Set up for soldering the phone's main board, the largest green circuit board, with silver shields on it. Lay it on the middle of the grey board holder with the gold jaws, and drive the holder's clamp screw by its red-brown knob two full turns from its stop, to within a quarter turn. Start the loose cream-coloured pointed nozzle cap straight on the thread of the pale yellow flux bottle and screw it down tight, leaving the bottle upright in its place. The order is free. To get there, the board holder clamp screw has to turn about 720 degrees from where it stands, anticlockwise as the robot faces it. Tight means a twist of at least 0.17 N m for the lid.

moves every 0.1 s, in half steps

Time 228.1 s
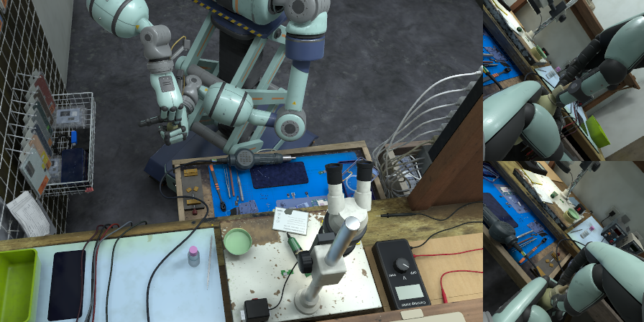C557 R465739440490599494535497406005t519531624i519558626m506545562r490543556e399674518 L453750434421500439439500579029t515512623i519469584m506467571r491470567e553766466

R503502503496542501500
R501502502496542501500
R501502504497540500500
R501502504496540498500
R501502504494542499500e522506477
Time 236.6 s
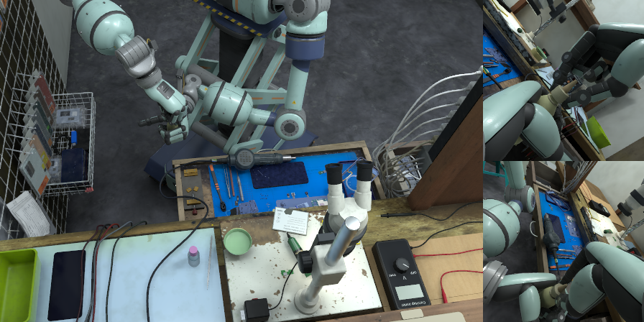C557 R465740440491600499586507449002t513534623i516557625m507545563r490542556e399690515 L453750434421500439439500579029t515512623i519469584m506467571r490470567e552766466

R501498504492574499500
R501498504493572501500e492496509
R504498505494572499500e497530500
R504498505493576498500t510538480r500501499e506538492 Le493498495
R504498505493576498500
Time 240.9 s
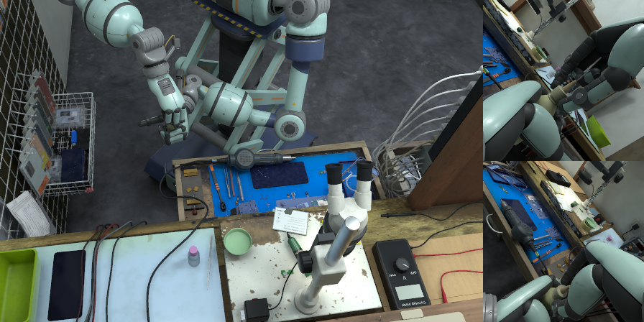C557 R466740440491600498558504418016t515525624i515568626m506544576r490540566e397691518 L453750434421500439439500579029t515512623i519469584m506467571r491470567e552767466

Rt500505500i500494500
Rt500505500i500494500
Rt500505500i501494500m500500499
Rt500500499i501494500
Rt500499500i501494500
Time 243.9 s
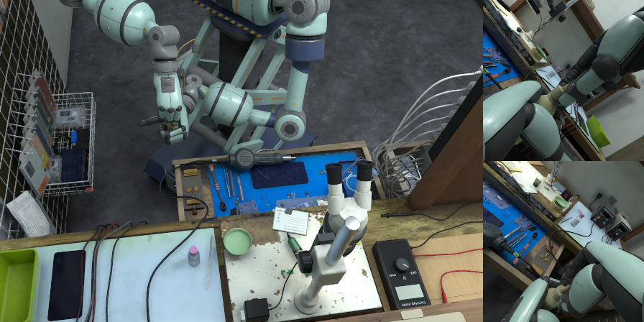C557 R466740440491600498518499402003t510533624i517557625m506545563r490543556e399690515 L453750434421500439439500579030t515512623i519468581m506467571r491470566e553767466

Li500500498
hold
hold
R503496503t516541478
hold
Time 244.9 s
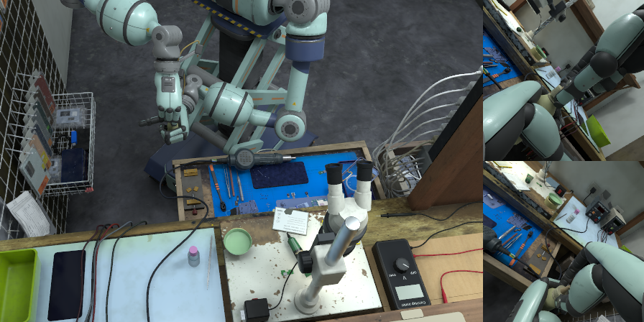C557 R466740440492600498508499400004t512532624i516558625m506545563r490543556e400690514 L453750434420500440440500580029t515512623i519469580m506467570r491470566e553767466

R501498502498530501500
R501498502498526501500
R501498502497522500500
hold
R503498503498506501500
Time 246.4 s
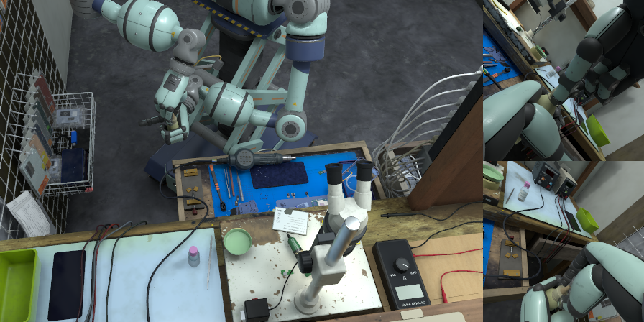C557 R465740441492600498453494412002t508533623i517557625m506545563r490543556e410691505 L453750434420500440440500580029t515512623i519469580m506467570r490471565e553767465

hold
R503498500500510500500
R503498500498520501500
R504498502498526501500
R504498502498524501500
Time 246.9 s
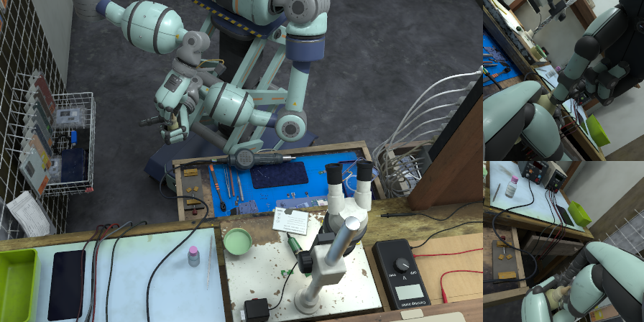C557 R465740440492600498442494419002t506534623i517556625m506545563r490543556e413691503 L453750434420500440440499580030t515512623i519469580m506467570r491471564e553767465

R503496503498516501500
hold
R504498502500502500500
hold
R506498501500498500500t516530487i505474487
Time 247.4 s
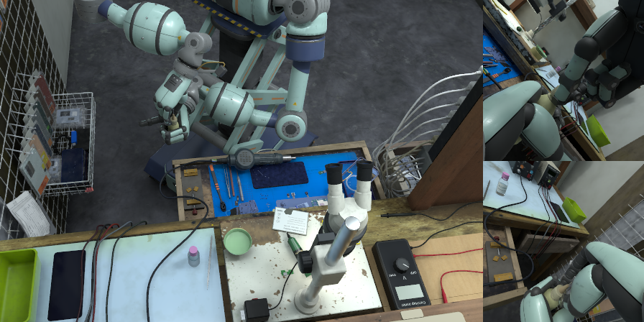C557 R465740440491600498438493422000t507536622i517556624m506545563r490543556e414692502 L453750434420500440440499580030t515512623i519469580m506467571r491471565e553767465

R506496501502490499500t507511497i501491496
R505496503503482500500t500499500i500501500e485494510
R505496503503478500500
R504496502503476500500
R504496502502478499500t502500500i500499500
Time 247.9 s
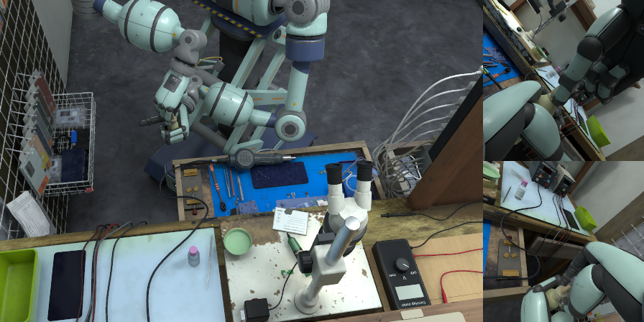C557 R465740440491600499452495412004t505533622i516560625m506545563r490543556e411690504 L453750434420500440440500580030t515512623i519469580m506466571r491471565e553767466

R504498502500478500500t503498500i500501500
R504498502503470500500t505493500i499506499m500499503r500499503
R504498502504456502500t509491501i499510499m500499505r500499505
R503498503506436501500t510492502m500497508r500499505e458502534
R503500503508420501500t505497502i499504501m500500510r500499506
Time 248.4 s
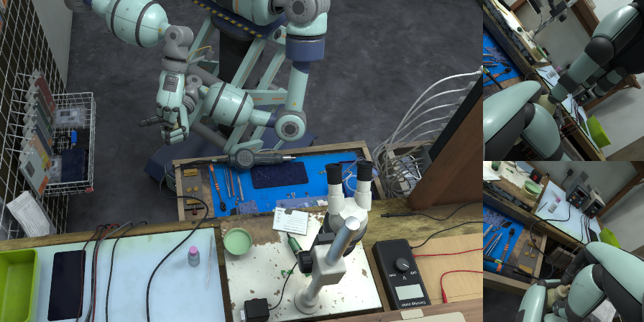C557 R466739440491600499492498400017t515524624i515569624m506542568r490542561e404690510 L453750434420500439439499580030t515512623i519469580m506466572r491471566e553767466

R503500503508414501500t501500501m500501509r500499505
R503502503507414499500t499502500m500502509r500499504
R503502503506420501500m500502507
R503502503506428501500t500501500i500499500m500502506r500499501
R504502502506446501500e499506498
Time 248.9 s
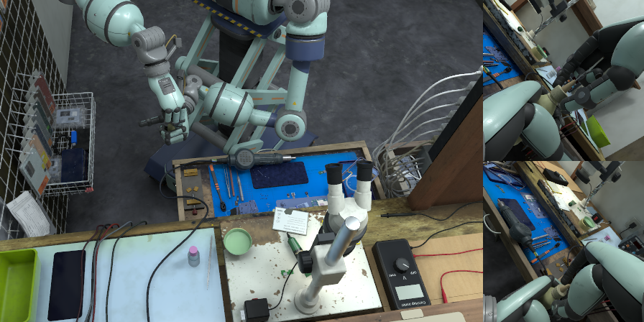C557 R466739441492600498560503420016t515525624i515569626m506544578r490540566e397690518 L453750434420500439439499580030t515512623i519468580m506466572r491471566e553767466

R504500502504464499500m499501503
R503500503503482500500m499501503
Rm499501502
Rm500501501
hold
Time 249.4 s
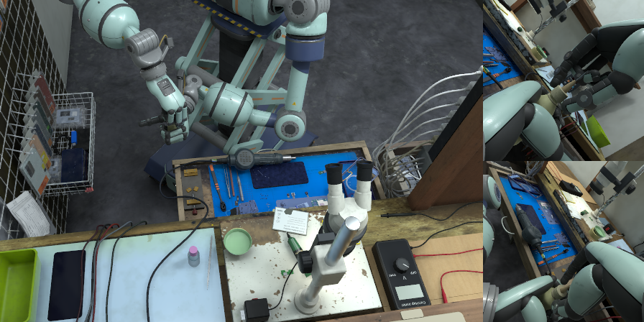C557 R466739440492600498569504428016t515525624i515569626m506544580r490540566e397690518 L453750434420500439439499580030t515512623i519468580m506466572r491471566e553767466

Rt500502500i500498500m500501496
R505502503t500505500i500495500m500500495
R507502505t500505500i500495500
Rt500505500i500494500
Rt500504500i500494500
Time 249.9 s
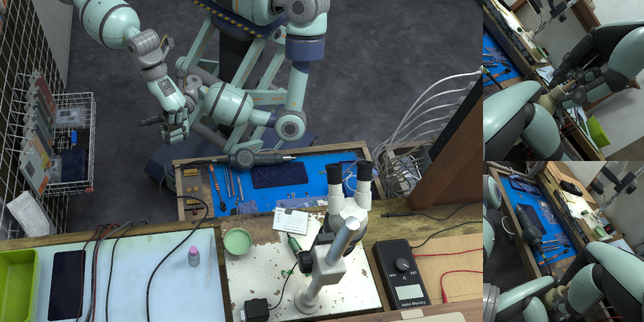C557 R466740441492600498569504427008t515530625i515563626m506543575r490540566e397690517 L453750434421500439439499579030t515512623i519468580m506466572r491471566e553767466

Rt500499500i500494500
Rt500499500i501494500
Rt502516495i503485494m500500498r500500499
Rt504532487i506471485m500500497r500500497 Li500500499
R503500503500506503500t505543478i508461475 Li500499498
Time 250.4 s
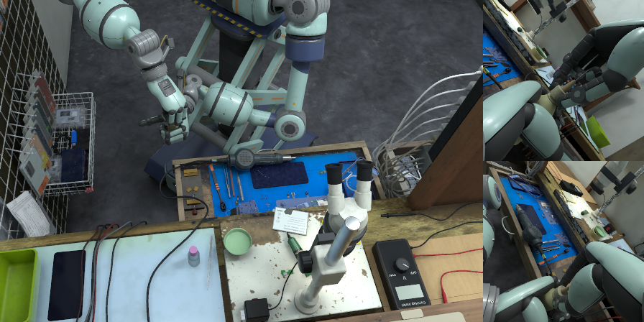C557 R466740441492600498568504427004t515531624i516558625m506543573r490540564e397690517 L453750434421500439439500579030t515512623i519468580m506466572r491471566e553767466

R504498502498512501500i508462477m501500497r500500497
R504498502498520501500m501500497r500500497 Li500499498
R503498503498526501500t506541479
R503498503497530503500m500500497r500500497 Li500499498
R504498502496530501500
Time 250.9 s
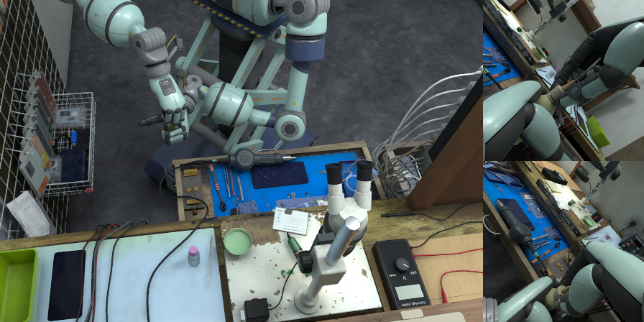C557 R466740441492600498552503415003t512532624i516558625m506543571r490540560e397689517 L453750434420500439439500580031t515512623i519467577m506466572r491471566e553767466

R504498502496530501500t509541478m500500497r500501497
R504498502498530501500 Li500499499
R503498500498530501500
R503498500496530501500m500500497r500501499
R501498502496530501500 Li500500499r500499499
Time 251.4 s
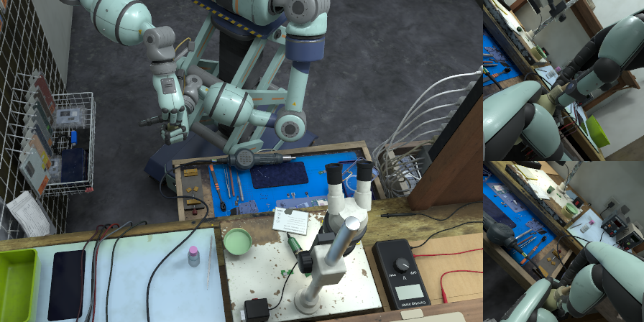C557 R467740441493600499529501404003t509532624i517557625m506544570r490541557e398689516 L453750434420500440440500580031t515512623i519466576m506466572r491471566e553767466

R501496502497530503500t514541478i507464478m500500497r500501499e513496487
R501496502497530503500 Le490498498
R503496500497530503500
R501494502497528503500t517541478i507465478m500500497r500501499
R503502503497524503500
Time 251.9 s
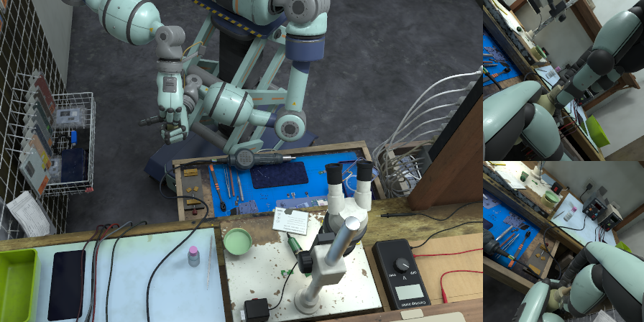C557 R467740441492600499504499400002t506533623i517556625m506544570r490543556e401688513 L453750434420500440440499580031t515512623i519466575m506467571r491471566e553767466

R501498502497514503500t520542478
hold
R501496502500502503500t522542477i507467480m500500497
hold
hold
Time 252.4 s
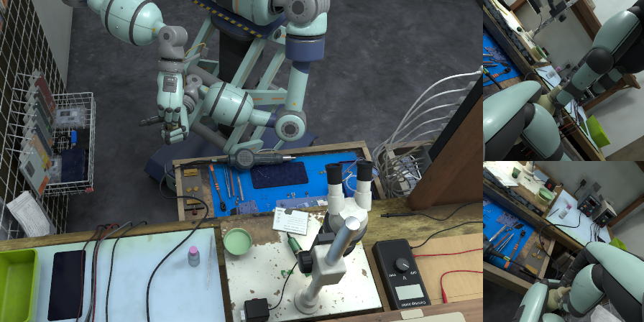C557 R466740440492600498499498400003t507532624i517556624m506545568r490543556e402688512 L453750434420500440440499580031t515512623i519466575m506467571r491471566e553767466

R503500503500502500500t521543476i507467480m501500497
R503500503500504500500
R503500503498506501500t522543476m500500497
R504498502500506503500
hold
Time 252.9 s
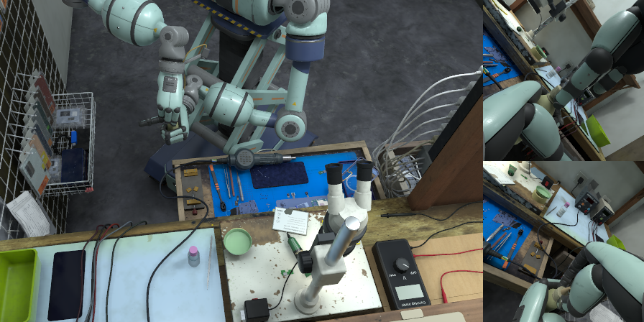C557 R466740440491600498496498400003t508532624i517556624m506545566r490543556e403688512 L453750434420500440440500580031t515512623i519466575m506467571r491471566e553767465

R504498502500502500500i507468481m500500497
hold
hold
R504498502500502500500
R504498502500504500500
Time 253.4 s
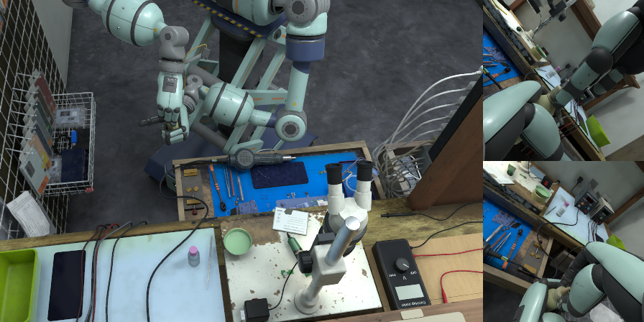C557 R466740440492600499495498400004t509532624i517556624m506545565r490543556e403688512 L453750434420500440440500580031t515512623i519466575m506467571r491471566e553767465

R504498502498506501500
R504500502498506501500
hold
hold
R504498502
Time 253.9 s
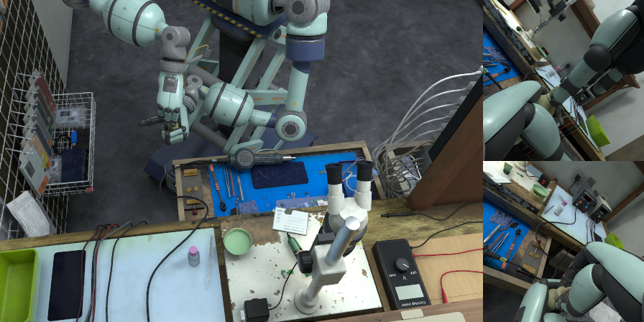C557 R466740440492600498493498400005t511531624i517556625m506545565r490543556e403688511 L453750434420500440440500580031t515512623i519466575m506467571r491471566e553767465

hold
hold
R504498502500504500500
R504498502500506500500
R504498502498506501500
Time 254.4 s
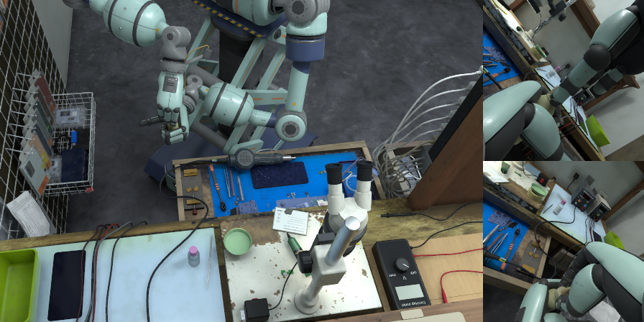C557 R466740440492600499491498400004t511531624i517556625m506545565r490543556e403688511 L453750434420500440440500580031t515512623i519466575m506467571r491471566e553767465

hold
R504500502498504501500
hold
hold
R501498502498524501500
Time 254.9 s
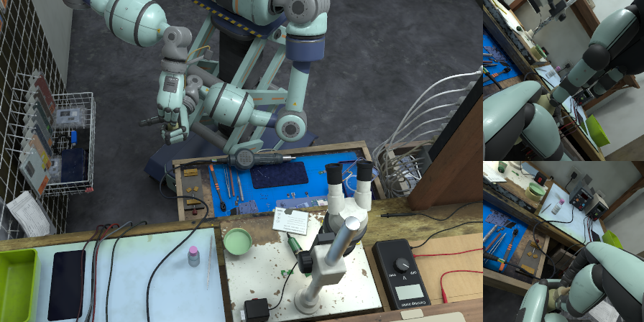C557 R466740440492600498488497401004t511531624i517556624m506545565r490543556e404688510 L453750434420500440440499580031t515512623i519466575m506467571r491471566e553767465

R501498502496548501500
R503498500494558499500
R503498500494558499500
R503498500496556501500
R501498502497550503500e538508471
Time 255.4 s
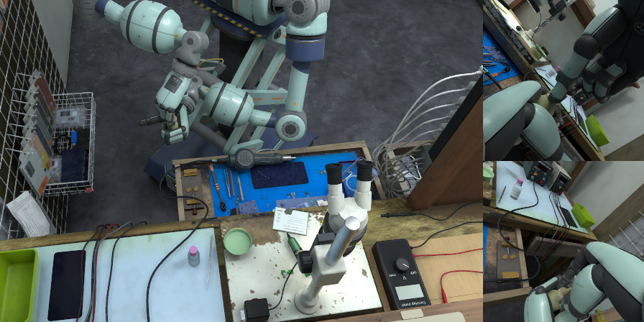C557 R466740440493600498443494418002t504532623i517554624m506545565r490543556e412690503 L453750434420500440440499580031t515512623i519466575m507467571r491471566e553767465

R503498503497532503500
Rt525543476m501500498
hold
hold
Rt522521495i506470482
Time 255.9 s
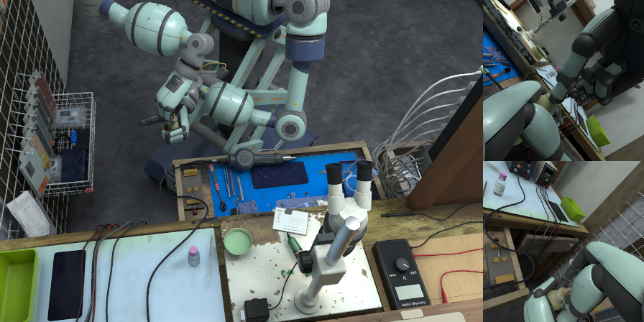C557 R466740440492600498436493424001t503533622i517554624m507546564r490543556e415690501 L453750434420500440440499580031t515512623i519466575m507467571r491471566e553767465

Rt520520497
hold
Rt521525495i505475485
Rt521528494i504479487
Rt520527495i504480488
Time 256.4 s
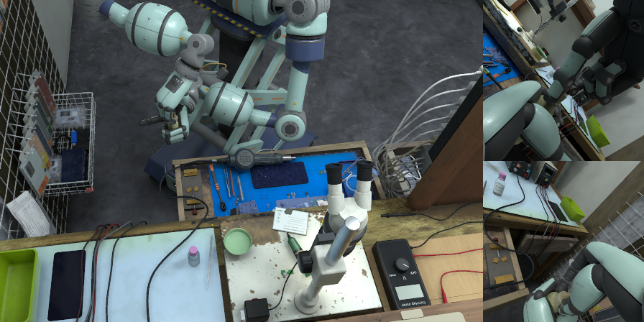C557 R466740440492600498435493424005t503526625i518548622m507546563r490543556e416690501 L453750434420500440440500580031t515512623i519466575m506467571r491471566e553767466

Rt519527495
hold
hold
R505498503501492502500t513521496i501494497m499498511r500497510 Lr500499499
R505498503501484502500t514537489i502489495m500498509r500498508
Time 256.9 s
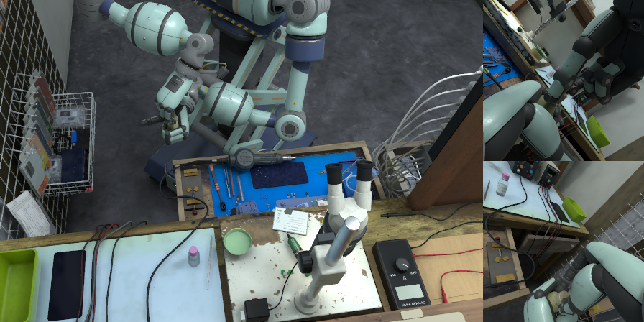C557 R466740440492600498438493422004t503528625i518550623m506544568r490541560e415690501 L453750434420500439439500580031t515512623i519466575m506467571r490471567e553767466

R503498503501480502500t517551478i505476485m500499504r500499504
R503498503501478502500t517552474i504469478m500500497r500500497
R504498502501478502500t517543480i501468478m500500497r500500497
R500498503501480502500t520542480i504468479m500500497r500500497
R498498504501484502500t523542479i505468478m500500497r500501497
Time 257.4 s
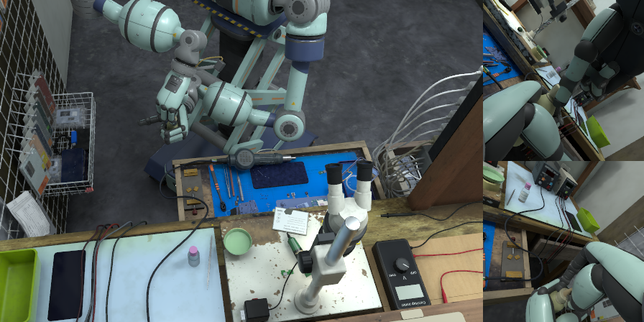C557 R467740440493600497454494412000t497537622i519551623m506546569r490541559e411690504 L453750434421500439439499579031t515512623i519466575m507466572r491471568e552767466

R498498504503490503500t525543479
Rm501500497r500501498
R498498504501498504500t525542479i505472481
hold
Rt518518490i501497498r500501499
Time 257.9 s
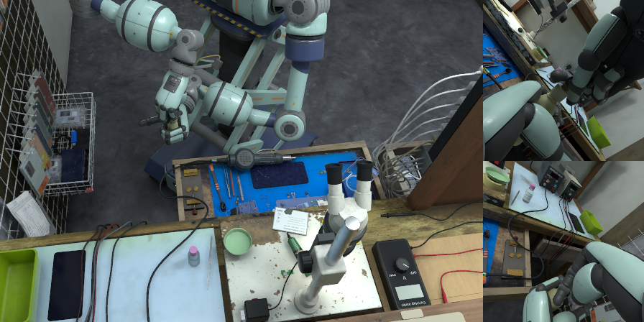C557 R466740440492600498457495410000t505562613i523523606m507549566r490542557e410690506 L453750434421500439439499579031t515512623i519466575m507466572r491471567e552767466

Rt514516492i499503504m500498500 Li500500499
R506494501t511504499i497514511r500500501 Li500499499
R506494501501500502500t506484507i494531516m500497503r500498506 Lr500499499
R506492501t509466510i493543517m500494507r500499507
R504492502t510464511i493544516m500495506r500500507
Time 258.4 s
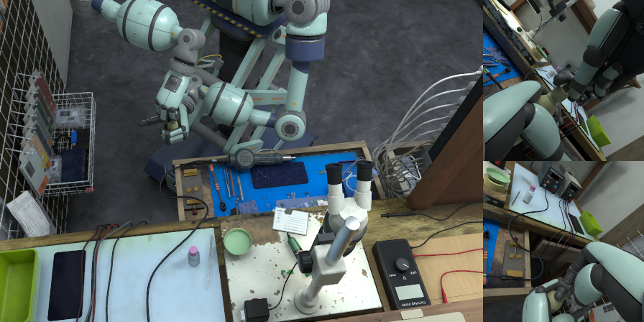C557 R466739440492600498457494410000t502555615i520536614m506546571r490541562e410689505 L453750434420500439439499580032t515512623i519465574m506466572r491471567e553767466

R503494503t513458511i493547513m500497504r500499505
R501494504t518458509i494548510m500498502
R498494504t520462505i494548506
R494494502t504495500i494545503m500497500
R493494501t497509500i494540502
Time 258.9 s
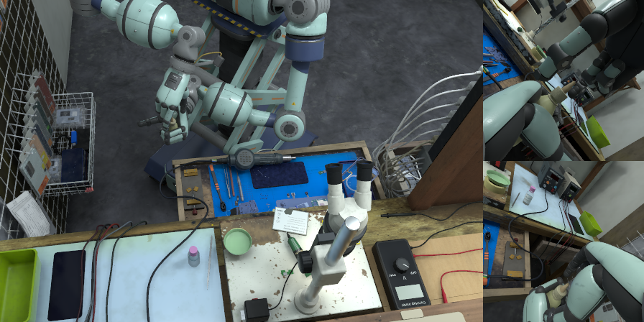C557 R467738440492600498457495410040t519512625i513591625m506543576r490540566e410689505 L453750434421500439439500579032t515512623i519465574m506466572r491471567e552767466

R501492502t495514500i499494501m500498498e498492501
Rt497509500i502478502e500494500
R504494502i503476501
hold
R501496502i501494499m499501499
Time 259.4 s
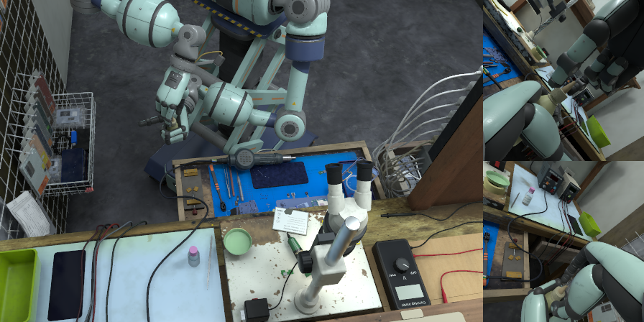C557 R467737440492600498457495410017t515524625i515571626m506542574r490540566e411687505 L453750434421500439439500579032t515512623i519465574m506466572r491471567e552767466

hold
hold
R503484500504490499500m500501500
R502470496509478498500
R502462493510472497500
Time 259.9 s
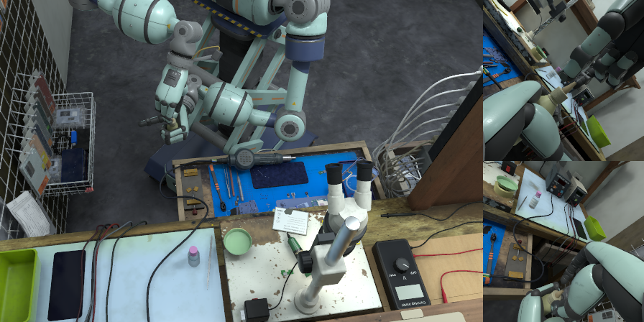C557 R467733439492600502466499406017t515524625i515570625m506543573r490540566e410685506 L453750434421500439439500579032t515512623i519465574m506466572r491471566e552767466

R502462493512470496500m500501501
R503464495510474497500
R502470496509478498500
R502482499
R501494502502496499500
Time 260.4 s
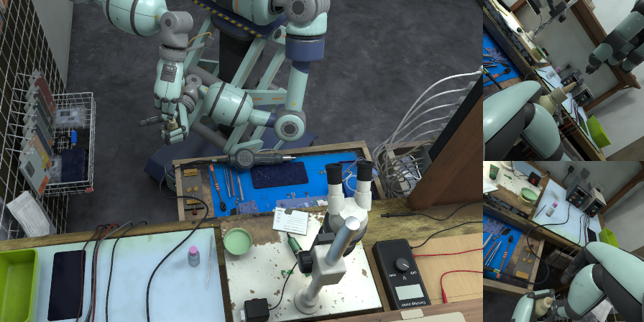C557 R467726438494599508484507401017t515524625i515570625m506544574r490540566e408682508 L453750434421500439439500579032t515512623i519465574m506466572r491471566e552767466

hold
hold
hold
Rt500496500i500505501m500500504
Rt500485502i502516503m499504522
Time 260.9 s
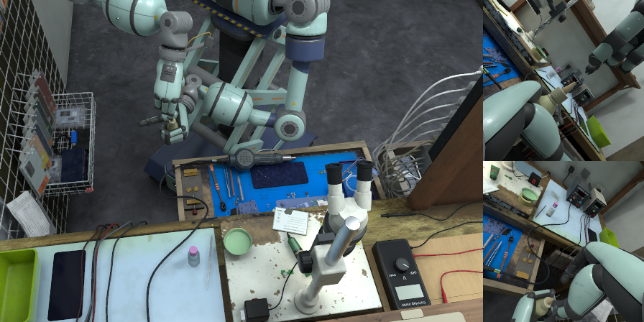C557 R467726438494600508484507401020t515522625i516573626m506543576r490540566e408682508 L453750434421500439439500579032t515512623i519465574m506466572r491471566e552767466

Rt500473501i505528501m499526544
Rt500469498i506527498m500552545
Rt500477496i504520496m501553528
Rt500488497i504509497m501539508
Rm501519500
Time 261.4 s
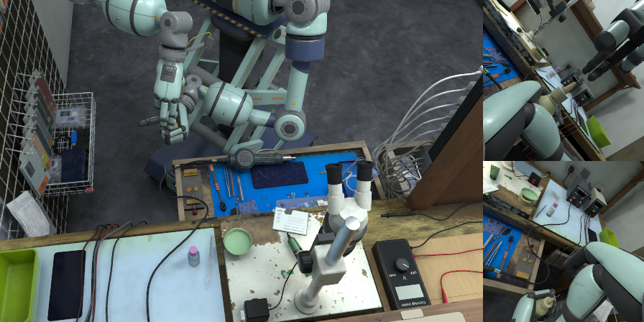C557 R467726438494600508484507401096t515488623i522603625m506601625r490540566e408682508 L453750434421500439439500579032t515512623i519465574m506466572r491471566e552767466

Ri502503499
hold
Ri500502499m500499500
R503500503500490500500t500503501i500497500m500495500
R503500503502478499500t500507501i500493500m500491500
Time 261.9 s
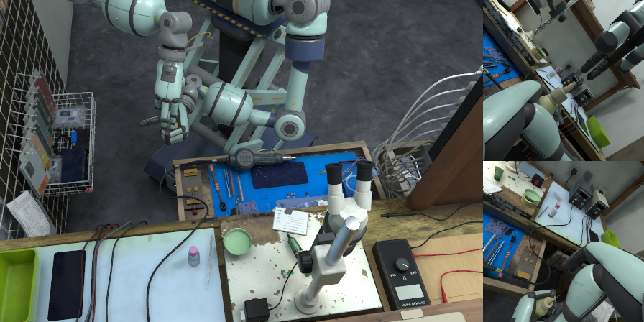C557 R467726438494600508489507401096t515489623i523599626m506603625r490540566e407682508 L453750434421500439439500579032t515512623i519465574m506466572r491471566e552767466

R503502503502468496500t500510501i501493499m500489500
R500504503502466496500t500511501i501494499m500489501
R500506503502466496500t500511500i500493499m500489500
R501508504503466497500t500511500i500492500m500489500
R501508504502466499500t500511500i500490500m500489500e489520509
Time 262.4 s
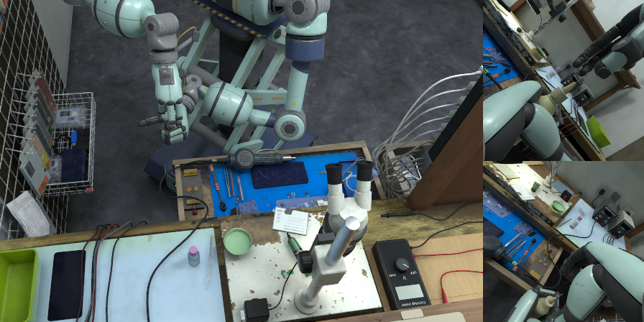C557 R467728439494599508521509403065t515506624i524588625m506585625r490540566e403686511 L453750434421500439439500579032t515512623i519465574m506466572r491471566e552767466

R503508503502466496500t500511500i500489500m500489500e489518509 Le493496498
R503508503502466496500t500511500i500489500m500489500
R501512504503466497500t500510500i500489500m500489500
R501508504503466497500t500509500i500489500m500493500
R502510506502466496500t500509500i500495500m500495500
